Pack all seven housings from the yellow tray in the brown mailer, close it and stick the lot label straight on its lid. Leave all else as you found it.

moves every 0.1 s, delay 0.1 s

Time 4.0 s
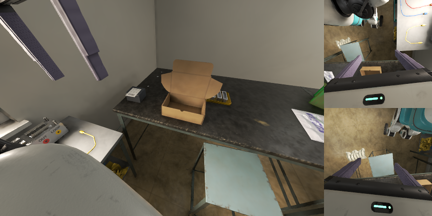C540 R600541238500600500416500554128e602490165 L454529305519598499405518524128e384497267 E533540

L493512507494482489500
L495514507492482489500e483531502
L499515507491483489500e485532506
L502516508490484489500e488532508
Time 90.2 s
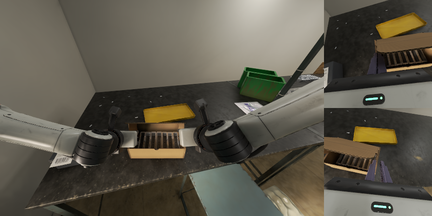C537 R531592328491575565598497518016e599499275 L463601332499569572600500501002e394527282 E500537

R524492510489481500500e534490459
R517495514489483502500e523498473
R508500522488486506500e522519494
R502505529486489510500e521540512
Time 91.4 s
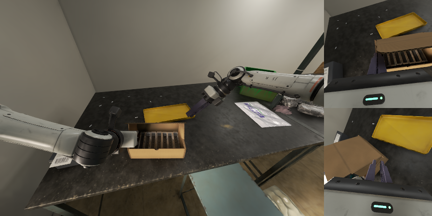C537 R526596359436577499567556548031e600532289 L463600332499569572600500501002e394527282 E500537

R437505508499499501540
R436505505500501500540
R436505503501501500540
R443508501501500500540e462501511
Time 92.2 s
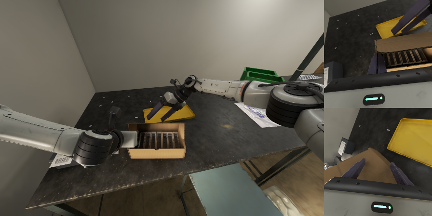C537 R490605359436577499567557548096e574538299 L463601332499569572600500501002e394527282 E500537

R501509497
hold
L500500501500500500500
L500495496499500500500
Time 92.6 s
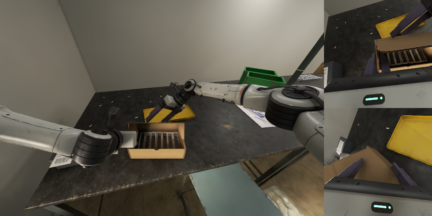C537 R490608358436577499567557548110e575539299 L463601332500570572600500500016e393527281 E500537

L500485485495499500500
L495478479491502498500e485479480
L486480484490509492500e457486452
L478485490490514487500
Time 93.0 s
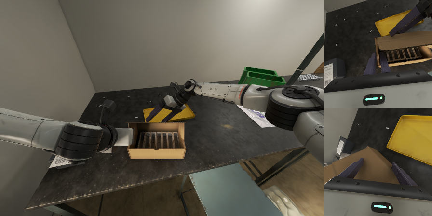C537 R490608358435576499567557548110e575539299 L460594325507577564600495495016e384521271 E500537

L476488494490517484500
L477489497491517484528
R500501500 L479490498490516483500
L482490498488514481500
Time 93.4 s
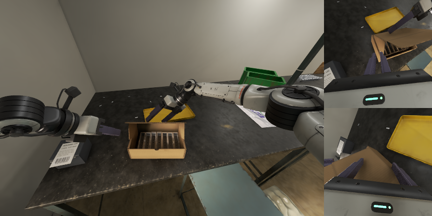C537 R490607358436576499567557548110e575539299 L451589323540579547591468475016e367532243 E500537

L492491498485508479500
L503493497481501480500
L509495497479498481500
L511495498479497482500
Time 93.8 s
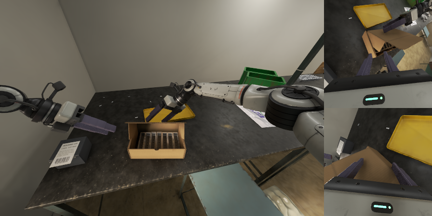C537 R490608358436576499567557547110e575539299 L450585323568570522573433486044e366534242 E500537

L510495498479496482500
L510494498479496482500
L510494499479496482500
L509494500479496481500
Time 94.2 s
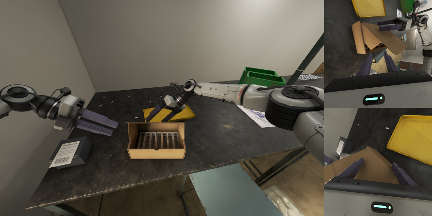C537 R490608358436577499567557547110e575539299 L454583322582556509555417511044e368535248 E500537

L508493500479496481500
L508492500479496482500e505504512
L509492501479496482500
L508492502479495482500
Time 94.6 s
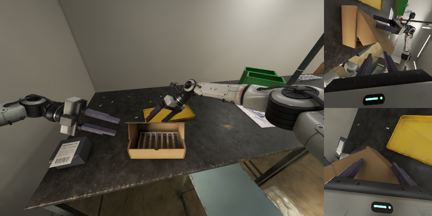C537 R490608358436577499567557547110e575539299 L457579323595532500529413541044e370538254 E500537

L507493502479495482500
L506492502480496482500
L506493502483497484500
L504495502487497488500
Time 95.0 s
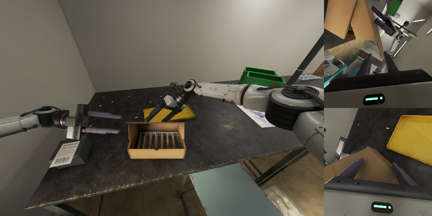C537 R490608358436577499567557547110e575539299 L460576324600506500504425566044e372544257 E500537

L502497501493498494500
L501499500498500498500
L500500500
L500500500500500500500
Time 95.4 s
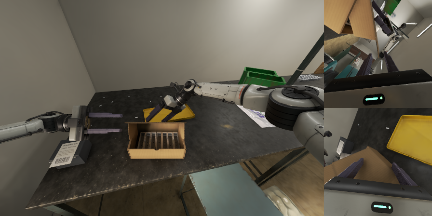C537 R490608358436576499567557547110e575539299 L461575324600500501499429571044e372545258 E500537

hold
L508500500
L517500500
L522500499
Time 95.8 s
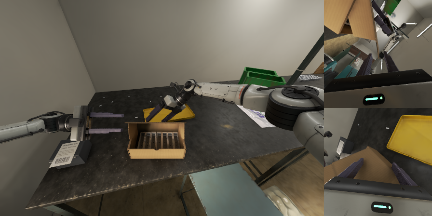C537 R490608358436576499567557547110e575539299 L465575324600500501499429571044e372545259 E500537

L521500499500500500460
L513500499500500500460
L505500500500500500460
L500500500500500500462
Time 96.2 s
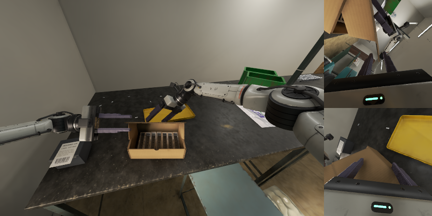C537 R490608358436576499567557547110e575539299 L470575324600500501499429571016e373546261 E500537

hold
hold
hold
hold
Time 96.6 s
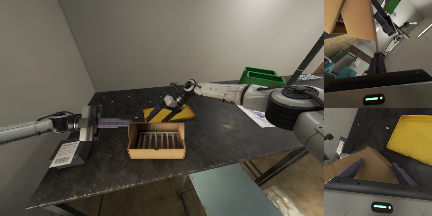C537 R490608358436577499567557547110e575539299 L470575324600500501499429571002e373546261 E500537

hold
L500502499504500500500
L500504497511500500500
L500507495518500500500e498503496
L500508494522500500500e498503496
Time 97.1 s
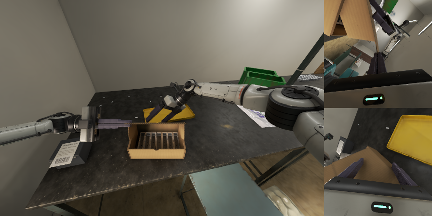C537 R490608358436577499567557548110e575539299 L470576323600500501499422562002e373547260 E500537

L500509495524500500500e499506497
L500510496525500500500e499506497
L500510497526500500500
L500510498526500500500
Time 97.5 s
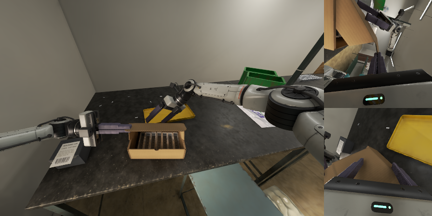C537 R490608358436577499567557548110e575539299 L470581320600500501499405531002e373549259 E500537

L500510499526500500500
L500510500526500500500
L500510501526500500500
L500510501525499500500
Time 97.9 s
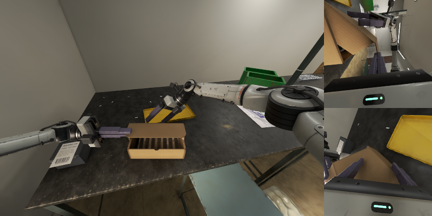C537 R490608358436577499567557548110e575539299 L470585320600500501500400494002e373553259 E500537

L500510502525499500500
L500510503526500500500
L500510504526500500500e503506503
L500509505525500500500e504505505
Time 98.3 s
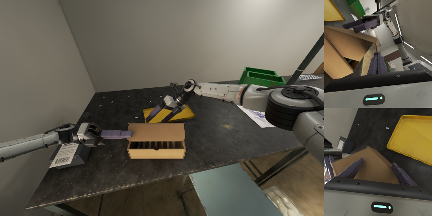C537 R490608358436577499567557548110e575539299 L470590321600500501500409458002e374557260 E500537

L500508506525500500500
L500507507525500500500
L500506506521499500500
L500504504516499500500
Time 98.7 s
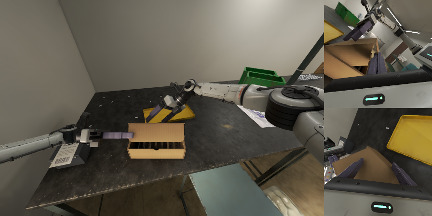C537 R490608358436577499567557548110e575539299 L470593324600500501500430429002e376560261 E500537

L500501501504500500500
L500497497490500500532
L500493494480500500500
L500491493475500500500
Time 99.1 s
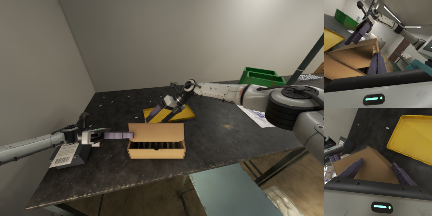C537 R490608358436577499567557548110e575539299 L470593323600500501501428431002e376559260 E500537

L500490493473500500500e495488497
L500490494472500500500
L500489495471500500500
L499488496472500500466
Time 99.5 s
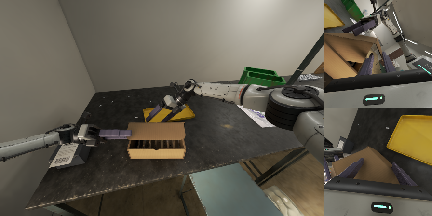C537 R490607358436577499567557548110e575538299 L470588321600500502501406466034e373554259 E500537

L484491497483500502500
L467495499496501504500
L471497498509501508500
L488497497519502513500
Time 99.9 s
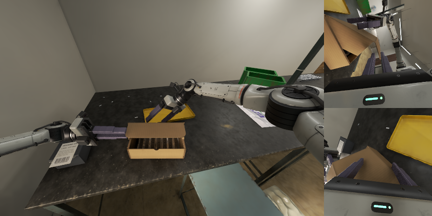C537 R490607358436577499567557548110e575538299 L461585320600505502505401484000e370550254 E500537

L499496497523502515500
L500495499524502516500e494486488
L499496499524502516500e494484488
L498496499524502515500e495488487
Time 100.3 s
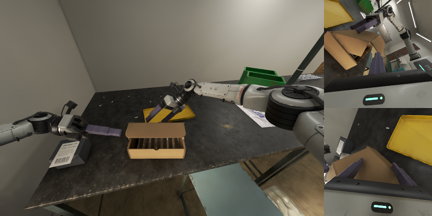C537 R490608358436577499567557548110e575539299 L460583319596527504526416452000e368544248 E500537

L499496499524502515500
L499495500524502516500
L498494500524502516500
L498494500524502515500
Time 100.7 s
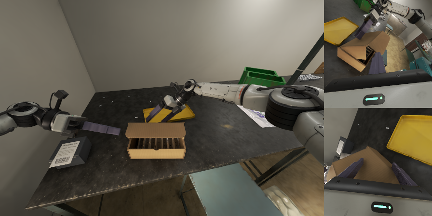C537 R490608358436577499567557547110e575539299 L459581318588546515541447425000e365541241 E500537

L498494500523502515500
L497494501523502516500
L497493501524502516500
L498493501524502516500
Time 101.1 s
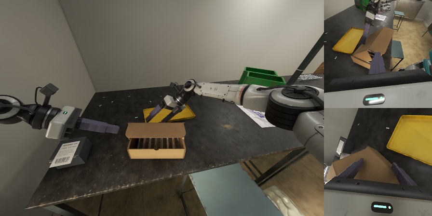C537 R490608358436577499567557548110e575539299 L458579319576557532546487412000e364540235 E500537

L498493501523502515500
L497492501523502515500
L498493501520502513500
L499494501515501510500
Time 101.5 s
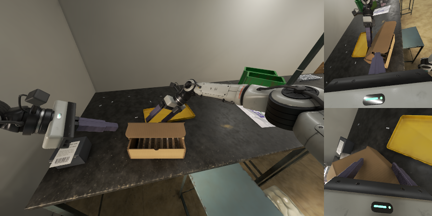C537 R490608358436577499567557547110e575539299 L457575319563559550542529414000e363540230 E500537

L499497501508501506500
hold
hold
hold
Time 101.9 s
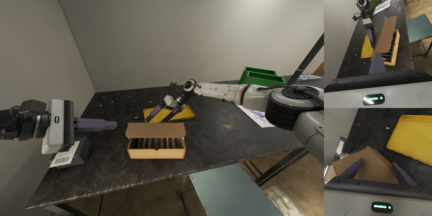C537 R490608358436577499567557547110e575539299 L457574319559558556538540417000e363541230 E500537

hold
hold
L500501500
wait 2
L513501500
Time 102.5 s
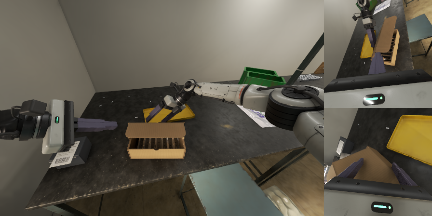C537 R490608358436577499567557547110e575539299 L457574319559558555538540417000e363541230 E500537

L528503500
L539504500e507491538
L545504500e512488547
L547503499e519487552
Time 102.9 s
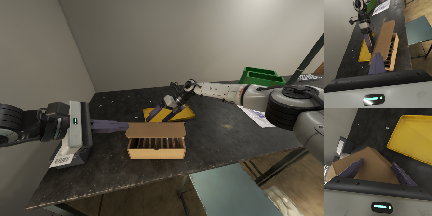C537 R490608358436577499567557548110e575539299 L475577319559558555538540417000e367537246 E500537

L547504499
L547504500501499499500
L546504500
L540506498
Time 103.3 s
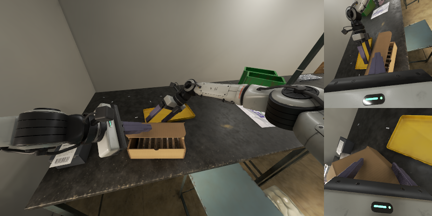C537 R490608358436577499567557547110e575539299 L493578319559558556539541417000e379535269 E500537

L531510497e527503531
R502501500501499500500 L518514496
R503502499502498500500 L508517495
R502502499 L502516496
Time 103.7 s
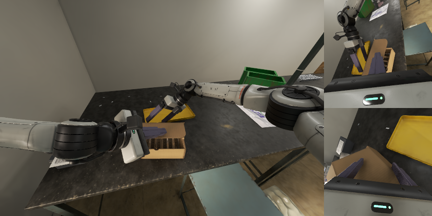C537 R491608358436577499566556550110e576539299 L503584317559557556539541418000e388538278 E500537

L500514499
L500513501
L500513503
L500513504
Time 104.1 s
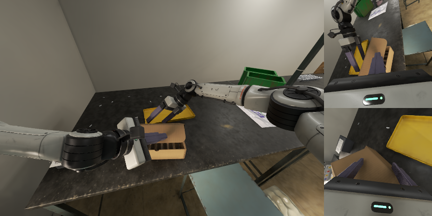C537 R491608358436577499566556550110e576539299 L503589318559557556539541417000e388543279 E500537

R500500500500499500500 L500514504
R500501500501499500500 L500513505
L499513506
R501501500501499500500 L499512508
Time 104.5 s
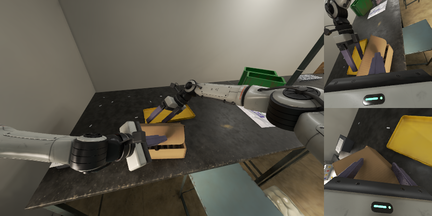C537 R491608358436577499566556551110e576539299 L503594320560557556539541417000e388546279 E500537

L499511508e501502501
R500501499 L499509509
R500502499500499500500 L499509509
R500502499501499500500 L499509508
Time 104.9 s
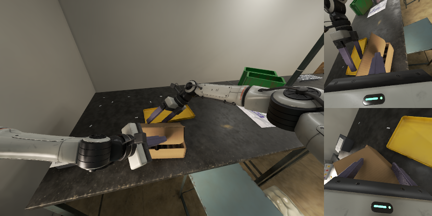C537 R491609358436577499565555552110e576539299 L503598322560557556539541417000e388548279 E500537

R499503499501498500500 L499509507
R500503498501498500500 L500510504
R499503498502498500500 L500511503
R500504498502497500500 L500512501
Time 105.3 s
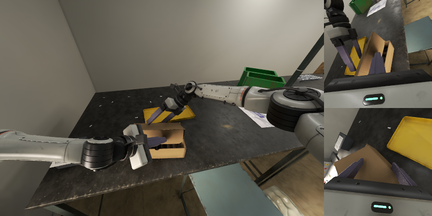C537 R491610358436577500563553557110e577540299 L503603323560557556539541417000e389551279 E500537

R500504497502497500500 L500511499
R499505497501497500500 L500511498
R500504497501497500500 L499511497
R499505497501497501500 L499511497
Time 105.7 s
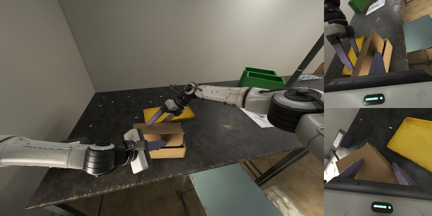C537 R491611357436577499561551561110e577540299 L503607322560557556539541417000e389554278 E500537

R499505497501498501500 L499509498
R500504497501498500500 L499506499
R500504497 L499501498
R499504498500499500500 L499498491e500497501
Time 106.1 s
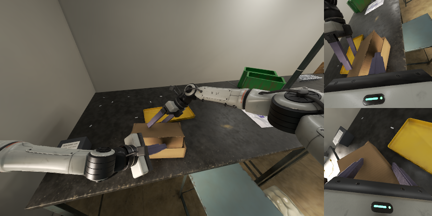C537 R491612356436577499559549564110e578541298 L502609320559558556539541417000e389557278 E500537

R499504498 L500494485
L501485484
L500477490
L497470504498500503500
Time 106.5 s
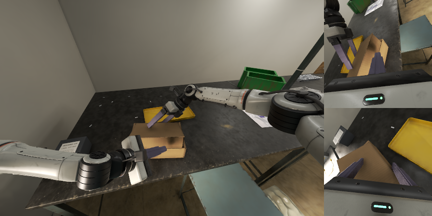C537 R491612356435576499558550564110e578541298 L502603314559558556539541417000e388554278 E500537

L494467518495499505500
L491480531491498509500
L487496540489498511500e514462510
L488502536490498510500e514471509
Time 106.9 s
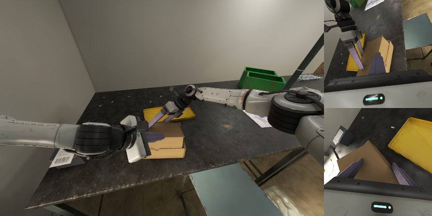C537 R491612356435576499558550564110e578542298 L498595329549572549536535413000e391537281 E500537

L491502525493498507500e512482507
L495502512496499504500e506494504
R500502499501499499500 Le501498501
hold
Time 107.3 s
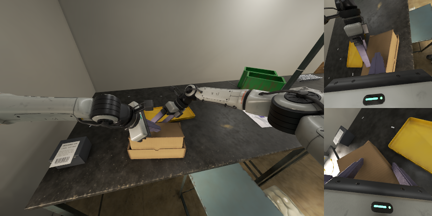C537 R491612356435576499558550565110e578541298 L496595333545577546535532412000e394532283 E500537

L500500500
L500502500
L499509497500498500500
R501500500 L499518494500497500500
